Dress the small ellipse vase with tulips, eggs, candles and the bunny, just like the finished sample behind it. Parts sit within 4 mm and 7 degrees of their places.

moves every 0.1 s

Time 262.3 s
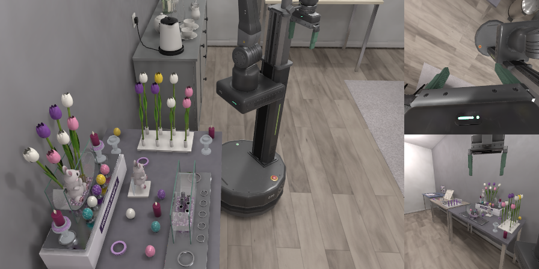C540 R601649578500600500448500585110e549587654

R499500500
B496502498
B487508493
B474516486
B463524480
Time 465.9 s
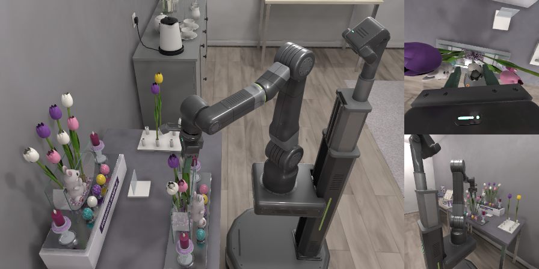C540 R481704456481598496481500598051e573627498

hold
R501492500
R502483501
R503475502
R502468505
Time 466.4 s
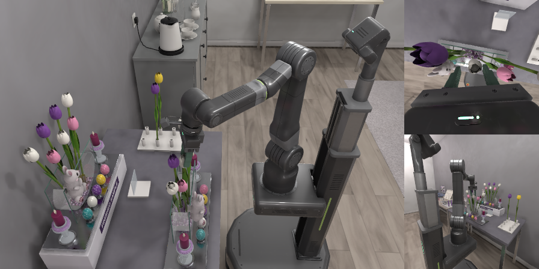C540 R481696457481598496481500598051e575627499

R498461518
R493457532500500501500
R488459545
R485465552500501501503
R483471557
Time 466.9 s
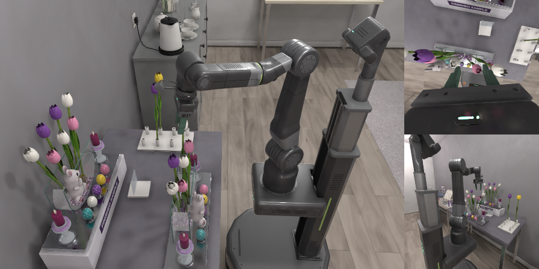C540 R477677475480598495481501598051e577627502

R482475559
R480479560
R479483561501500501500
R479487562
R479490563
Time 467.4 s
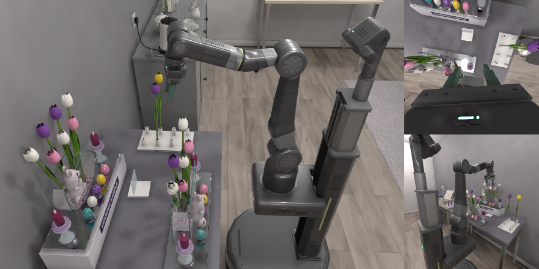C540 R465665511479598495481500598054e569627502

R477493563
R477497563501500501500
R476504562501500502500
R477510560501500502500
R477518557501501502500
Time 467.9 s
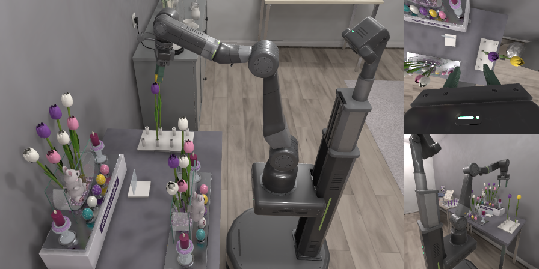C540 R453667545477597496481499598054e551631510

R479524551501501503500
R484529537501500503500
R490529523501500502500
R496523510
R499515503
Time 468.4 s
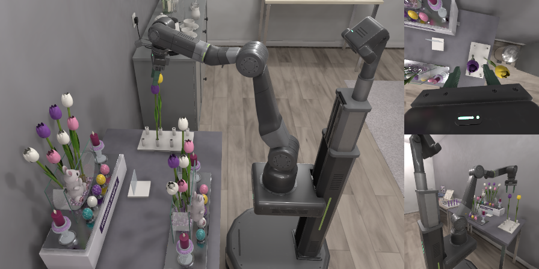C540 R446681560474597497481498598054e542635517

hold
R501501499
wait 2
R501499499
hold
R502499498
R502499497
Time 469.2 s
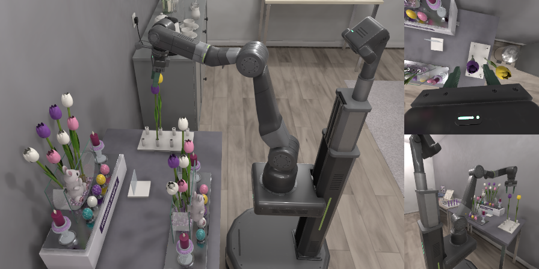C540 R446682559474597497481498598054e542635517

hold
hold
hold
R501505500
R501512501500500501500
R500519501
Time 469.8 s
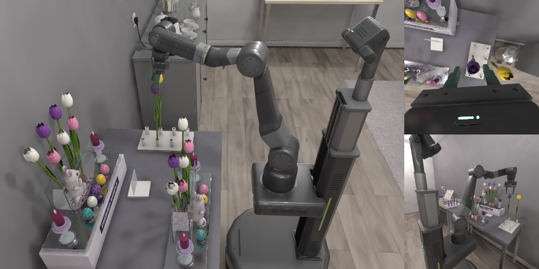C540 R446685559474596497481498598054e543634517

R500522501500500501497
R500519501
R501512500
R501506499
R501501499
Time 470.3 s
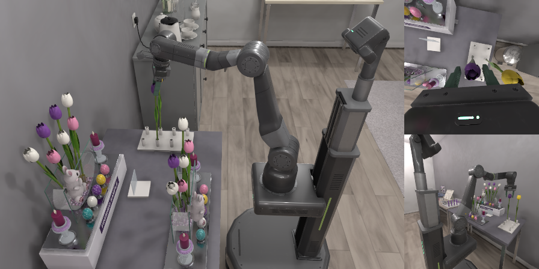C540 R446693560473596497481498598051e543634517

hold
R501499500500500500497
R501499500
R501499499500500500497
hold
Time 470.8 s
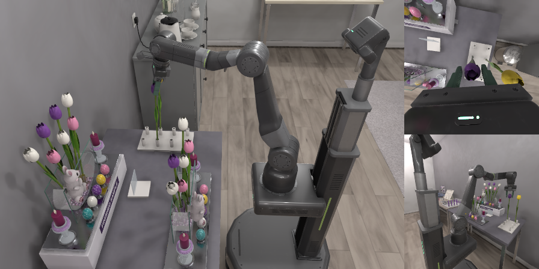C540 R446694560473596497481498598045e543635517

R502499499500500500497
hold
R501499500500500500497
hold
R501499500500500500497
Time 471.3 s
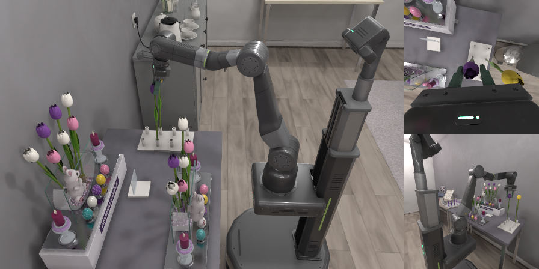C540 R446693560473596497481498598039e543635517

hold
R501499499500500501497
hold
R501499499500500500497
hold
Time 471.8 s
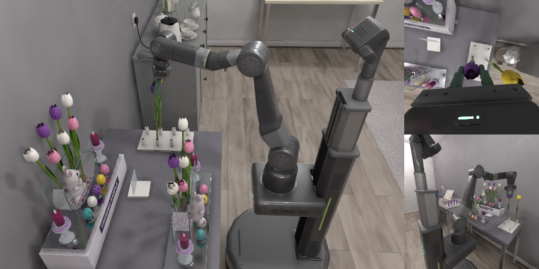C540 R446693560473596497481498598035e543635517

hold
hold
R502492499
R502484499
R503475500
R503470499
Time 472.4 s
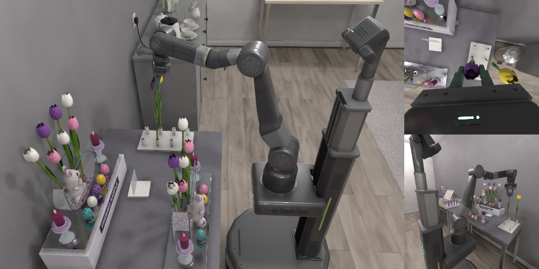C540 R446687560473596497481498598035e543634517

R504465497
R504462493
R505457481
R506454467501500501500
R507458454502500501500
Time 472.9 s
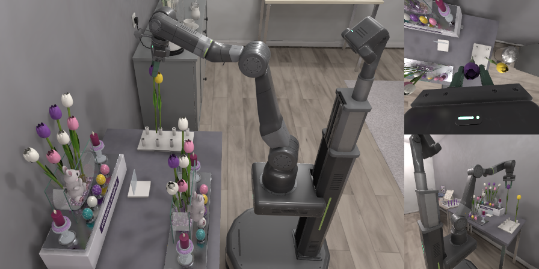C540 R448666552472596497481497598035e545634514

R509465446
R513472442
R518477441498500500500
R522482441496500499500
R524485440494500498500
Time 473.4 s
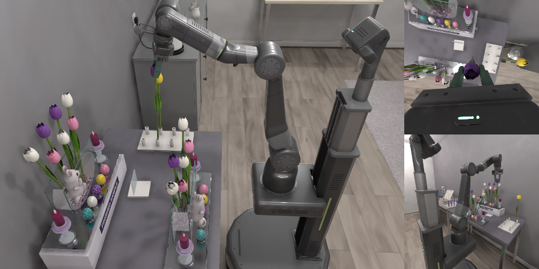C540 R455651521473596496482498598035e555630504

R525487440494499497500
R526488440494499497500
R526489440494499497500
R526489442495499498500
R524494449
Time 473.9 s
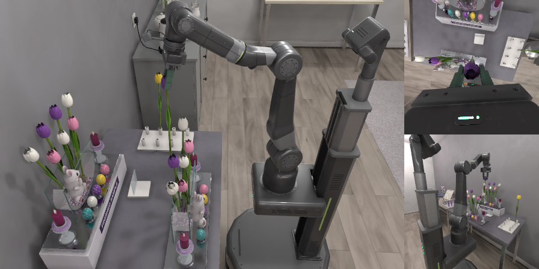C540 R469645489477596487481509598035e566628500

R521501457499500499500
R515516467
R509531475500500499500
R505540484
R503542491
